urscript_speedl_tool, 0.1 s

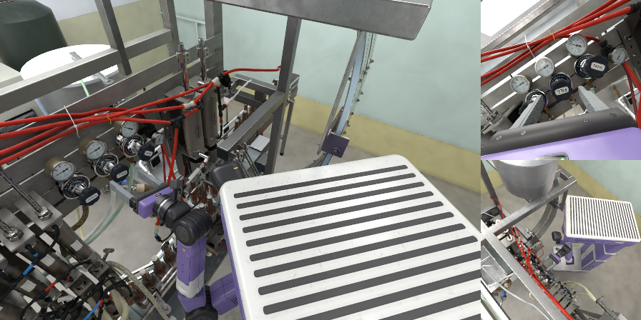R -322 571 469, -82 0 58, 54 34 77, 81. Camera 2156, 2 71 70, 100 -3 0

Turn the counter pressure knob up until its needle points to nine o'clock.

speedl(in_tool([-0.013, -0.037, -0.193, -0.72, 0.31, -0.07]), a=5)
rq_move(66)
